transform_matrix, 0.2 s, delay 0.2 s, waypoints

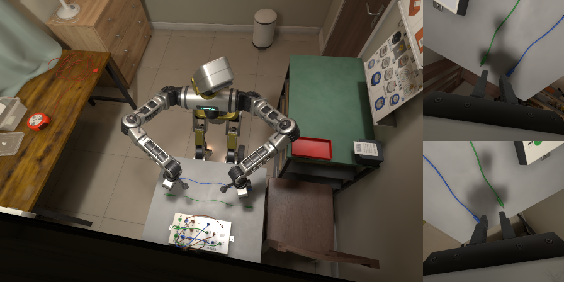R 497 -143 112, 10 -23 -97, 95 -28 16, 26. L 491 236 111, 11 20 -97, -96 -25 -16, 26. Base. Camera 797 219 1265, -44 -15 -88, -16 98 -9
right matrix: 0.303 0.948 0.098 0.497 0.934 -0.275 -0.229 -0.143 -0.190 0.161 -0.969 0.112; gripper: 0.026
left matrix: 0.275 -0.955 0.110 0.491 -0.948 -0.250 0.199 0.236 -0.163 -0.159 -0.974 0.111; gripper: 0.026
base: 0.000 0.000 0.000

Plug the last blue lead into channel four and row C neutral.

right matrix: 0.082 0.997 -0.001 0.436 0.824 -0.068 -0.563 -0.179 -0.561 0.046 -0.826 0.082
left matrix: 0.050 -0.999 0.020 0.442 -0.829 -0.030 0.559 0.254 -0.558 -0.044 -0.829 0.075
